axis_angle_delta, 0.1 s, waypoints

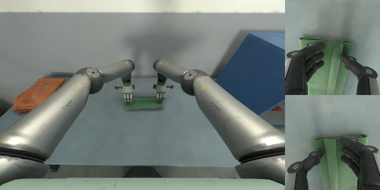R 674 -138 46, -9 -1 -100, -100 -2 9, 37, tips 0 -26 145, 23 25 147, 0 29 147, -23 26 147. L 666 110 47, -8 -1 -100, 100 2 -8, 35, tips 0 26 145, 23 -25 147, 0 -26 147, -23 -26 147. Base. Head 0 48. Camera 136 0 679, 67 0 -75, 0 -100 0

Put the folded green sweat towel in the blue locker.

right position: -0.1 0.0 0.2; rotation: 0.62 -0.77 -0.15 0.5; gripper: 5.8; thumb: 0.0 -1.2 0.0; index: 0.0 1.2 0.0; middle: 0.0 0.9 0.0; ring: 0.0 1.1 0.0
left position: 0.0 0.0 0.1; rotation: -0.81 -0.14 0.57 0.1; gripper: 5.8; thumb: 0.0 1.2 0.0; index: 0.0 -1.2 -0.1; middle: 0.0 -1.1 0.0; ring: 0.0 -1.1 -0.1
base: 0.0 0.0 0.0
head: -0.1 -0.1
